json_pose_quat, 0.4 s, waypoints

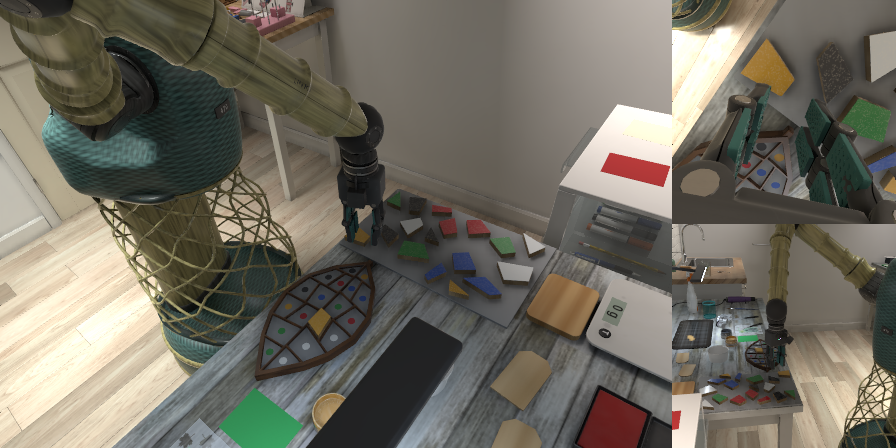R 622 -186 65, -1 -1 -100, 100 8 -1, 37. Camera 868 -811 668, -34 68 -65, 93 36 -10
{"arm": {"position": [0.622, -0.186, 0.065], "rotation": [0.002, 0.677, 0.736, -0.007], "gripper": 0.037}}

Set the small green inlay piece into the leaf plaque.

{"arm": {"position": [0.635, -0.029, 0.059], "rotation": [-0.001, 0.614, 0.790, -0.002]}}
